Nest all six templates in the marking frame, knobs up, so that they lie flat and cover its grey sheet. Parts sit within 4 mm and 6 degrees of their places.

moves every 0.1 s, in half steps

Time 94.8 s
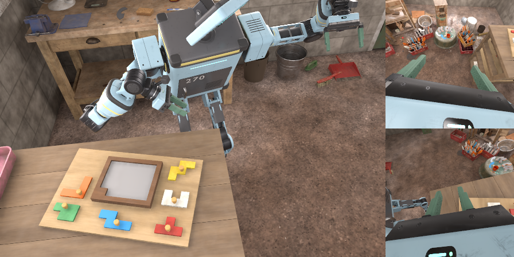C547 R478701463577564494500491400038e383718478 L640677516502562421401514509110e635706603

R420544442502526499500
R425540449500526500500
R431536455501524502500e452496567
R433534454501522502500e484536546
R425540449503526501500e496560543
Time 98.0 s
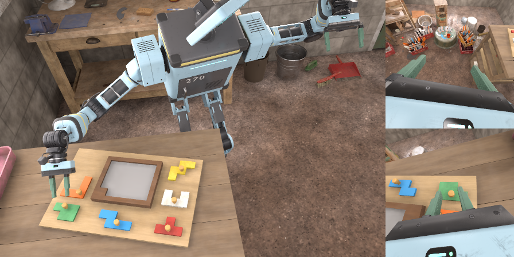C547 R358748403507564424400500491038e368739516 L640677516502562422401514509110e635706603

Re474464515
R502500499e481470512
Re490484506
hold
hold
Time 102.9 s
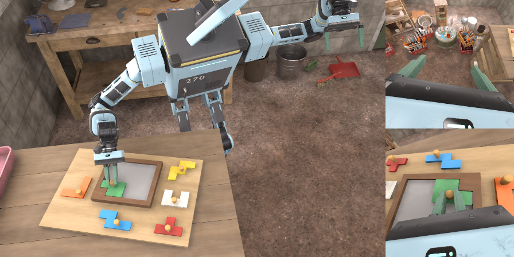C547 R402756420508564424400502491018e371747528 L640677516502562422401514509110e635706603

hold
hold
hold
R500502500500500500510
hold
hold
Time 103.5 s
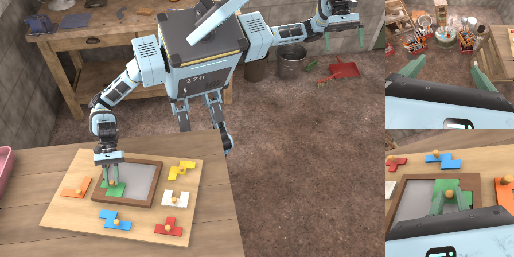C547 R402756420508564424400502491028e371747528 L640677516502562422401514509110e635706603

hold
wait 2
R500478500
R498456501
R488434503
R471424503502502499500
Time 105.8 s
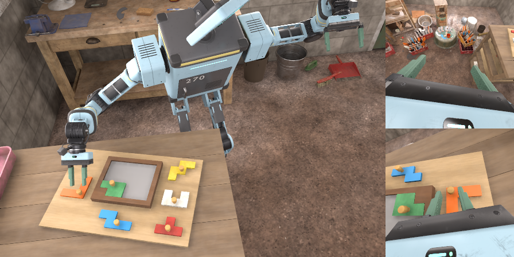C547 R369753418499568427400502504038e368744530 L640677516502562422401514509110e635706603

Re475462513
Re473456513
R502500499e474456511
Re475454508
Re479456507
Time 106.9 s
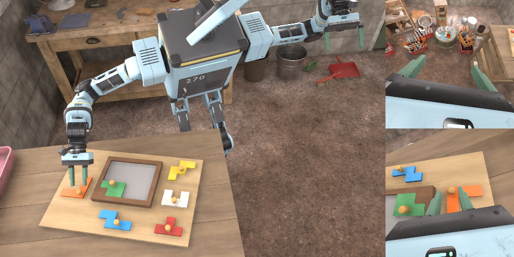C547 R369753418498568427400502504038e360728533 L640677516502562422401514509110e635706603

R498516490
R493530479500502500500
R494532476
R499528481
R500516489
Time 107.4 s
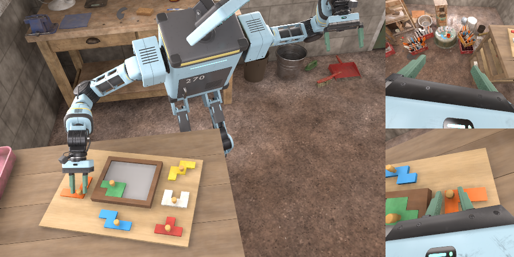C547 R368760414498568427400502505038e360728530 L640677516502562422401514509110e635706603

hold
hold
R500500500498500501462
hold
hold
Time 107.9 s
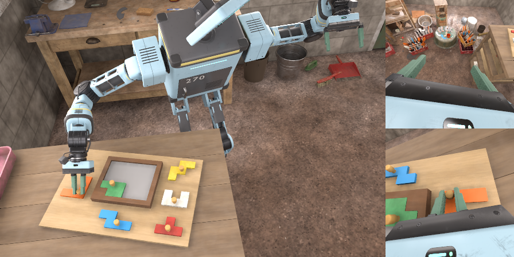C547 R368760413498568426400502505019e360728529 L640677516502562422401514509110e635706603

hold
hold
hold
R503480501
R506460500
R529446497
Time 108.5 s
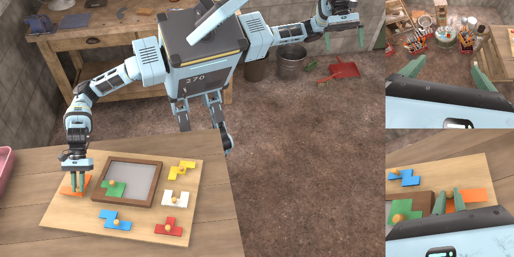C547 R369756413498568427400502505018e360727529 L640677516502562422401514509110e635706603

R554442495
R577454492
R593472490e495460457
R600486486e495448450
R601494488
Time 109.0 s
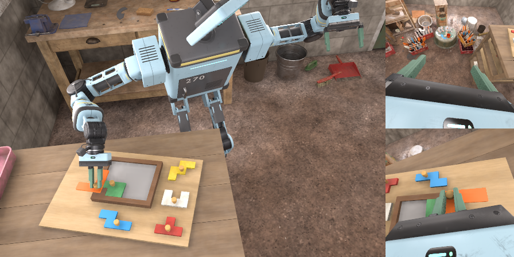C547 R393746410497568427400501505018e358718519 L640677516502562422401514509110e635706603

R595498489
R589500489
R583500492e521364424
R583502492e542366418
R588510492e558394415
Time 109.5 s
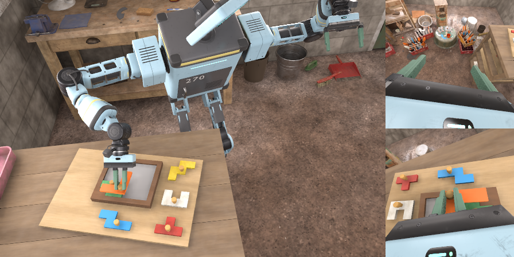C547 R417746407497568426400501505018e363688500 L640677516502562422401514509110e635706603

R591516490e569424415
R585518491502498499500
R565520495
R538520497
R516516498
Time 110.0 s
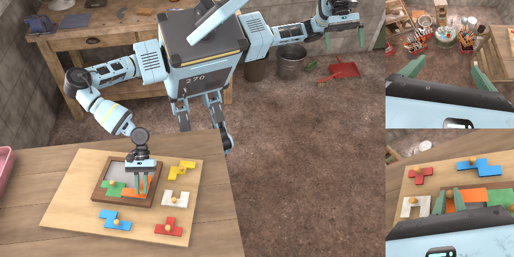C547 R434751406497568427400501505018e379675482 L640677516502562422401514509110e635706603

R504510498
hold
hold
R497500503
R494504507499500498500
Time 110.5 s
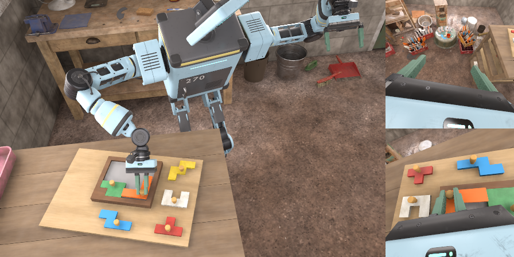C547 R434752406498568427400501504018e379676481 L640677516502562422401514509110e635706603

R495506504
R498506501
R500506500
R500508500
R500510500
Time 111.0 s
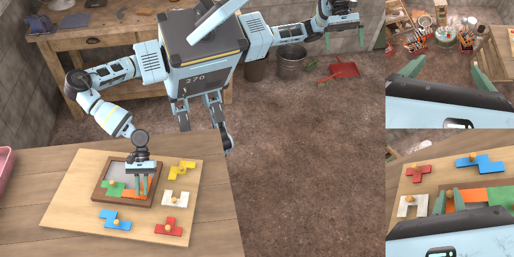C547 R433754406498568427400502504018e378677481 L640677516502562422401514509110e635706603

R502510499
R501506497
R500504496500502500500
hold
hold
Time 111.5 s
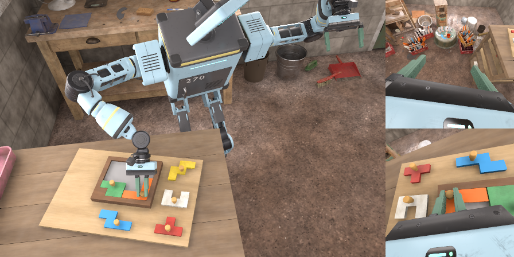C547 R433756405497568427400502505018e380678480 L640677516502562422401514509110e635706603

hold
R500500500500500500510
hold
hold
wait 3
Re494510502
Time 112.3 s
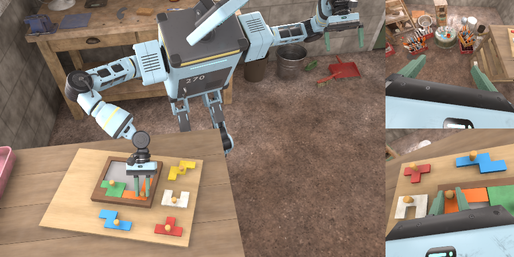C547 R433756405497568427400502505028e380678480 L640677516502562422401514509110e635706603

R501502502e487524505
R501502502e483534507
Re480536510
Re484536509
Re486534508
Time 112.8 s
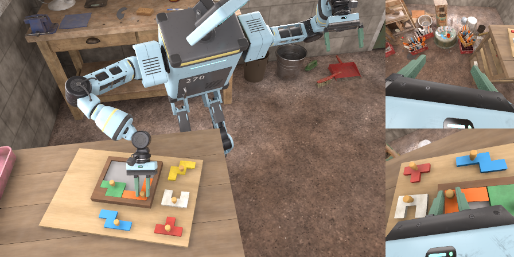C547 R433756406497568427400502505028e376686482 L640677516502562422401514509110e635706603

R502500499e490530506 Le500498500
Re492528508
Re492526508
Re492526508
Re492524508
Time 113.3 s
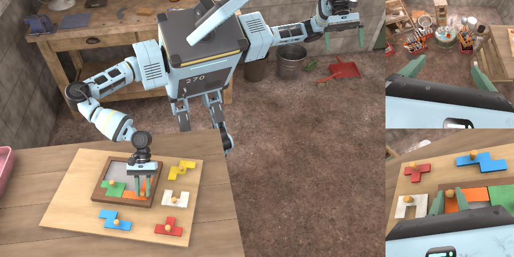C547 R433756406497568427400501506028e373694484 L640677516502562422401514509110e635706603

hold
hold
hold
hold
R500482506
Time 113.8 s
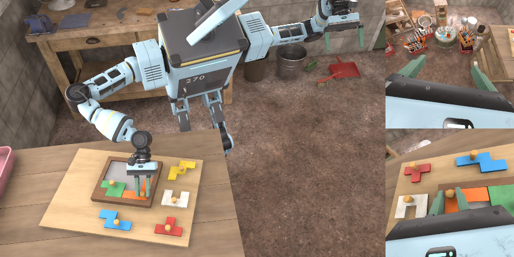C547 R433755406497568427400501505028e373696484 L640677516502562422401514509110e635706604

R498462510500498500500
R487442505499492498500
R472434494497486499500
R452450472498478501500
R436476451498470501509
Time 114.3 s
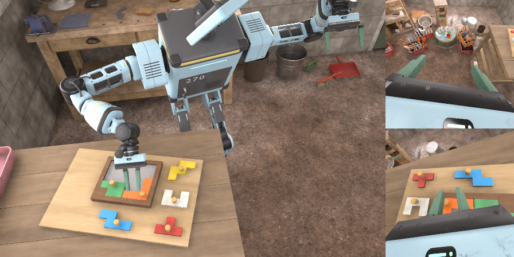C547 R425742403507567426400502492028e366694493 L640677516502562421401514509110e635706604

R431498438496468500500
R434514434494468500500
R444528439496472500500
R457540444496478500500
R479540459496488500500
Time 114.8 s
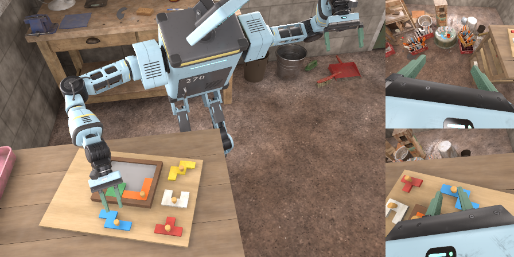C547 R411747388525564428405502468037e365695495 L640677516502562422401514509110e635706604

R496534476
R504524488
R504514494
hold
R500502500
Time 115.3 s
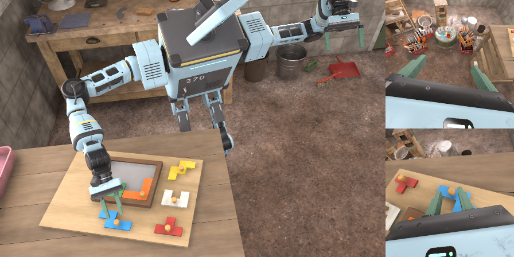C547 R411753384526563427406501467037e368695491 L640677516502562422401514509110e635706604

hold
hold
R500516489502498499500
R502530480503498501500e519492473
R504532479
R505524481
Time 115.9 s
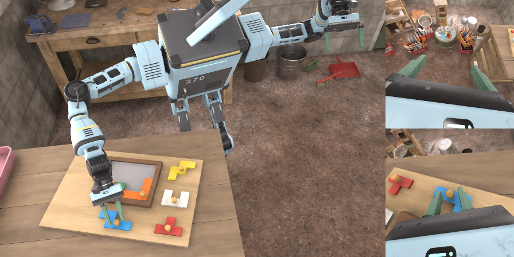C547 R411758381527564428406501466037e371694486 L640677516502562422401514509110e635706603

R504516490
hold
hold
R498500501500500500462
hold
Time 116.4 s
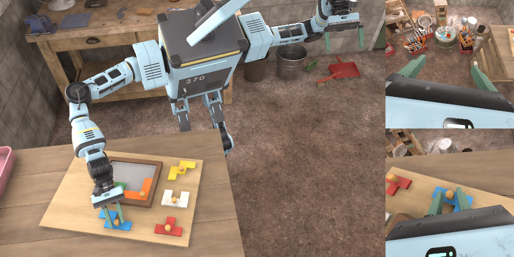C547 R412760379527564428406501466025e373694484 L640677516502562422401514509110e635706603

hold
hold
hold
hold
R500480500
R501458502500502500500
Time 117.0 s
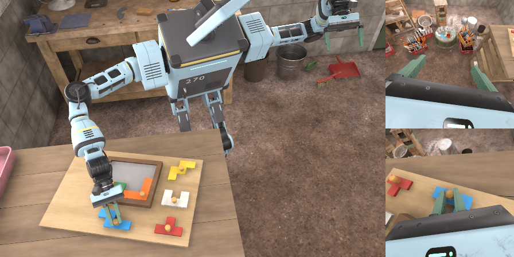C547 R412757379527564428406501466018e372694485 L640677516502562422401514509110e635706603

R503436507500508500500
R506428515500516500500
R507442523500524500500
R510464528500530500500
R510480528500534500500
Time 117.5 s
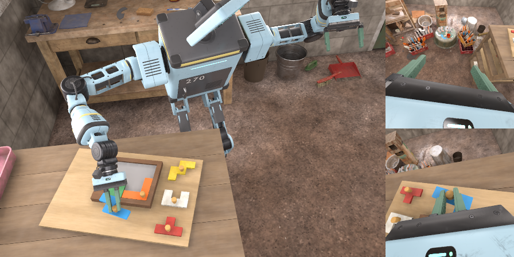C547 R413743384514564425401501483018e368691490 L640677516502562422401514509110e635706603

R510492530500536500500
R511498532500536500500
R511500532502536499500
R511502532502536499500
R511502532501536502500
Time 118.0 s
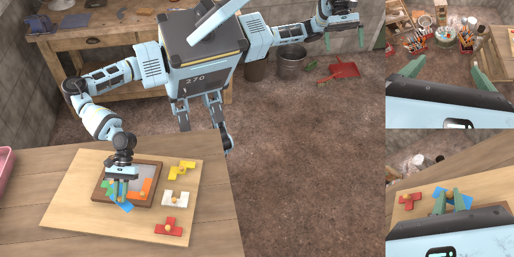C547 R416742394485565425402501520018e371690487 L640677516502562422401514509110e635706603

R512502534501534502500
R510502535502534499500e522496474
R511502537502536499500e526500470
R513502536501536502500e530494468
R513502536501534502500e536492466
